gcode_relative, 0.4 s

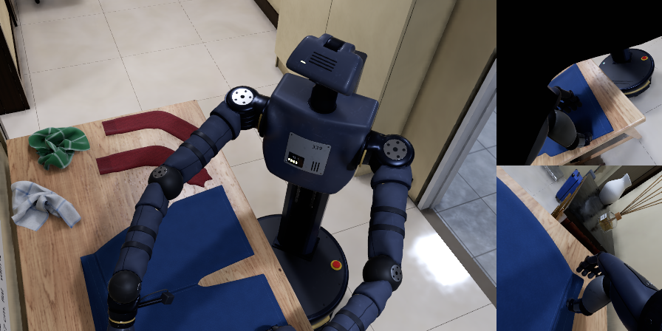R 793 -211 841, 15 -21 -97, 81 58 0, 56, tips 15 11 124, 21 82 125, 4 82 125, -12 83 122, -27 85 109. L 592 140 834, 0 0 -100, 70 72 0, 56, tips 15 -12 124, 21 -82 125, 4 -82 125, -12 -83 122, -27 -84 109. Base. Camera 1088 164 2046, -63 -22 -74, -39 92 6

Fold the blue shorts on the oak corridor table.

T1 G91 G1 X-1.2 Y-1.9 Z-18.0 A0.0 B0.0 C0.0 S55.7
T2 G91 G1 X-0.9 Y-0.4 Z-12.5
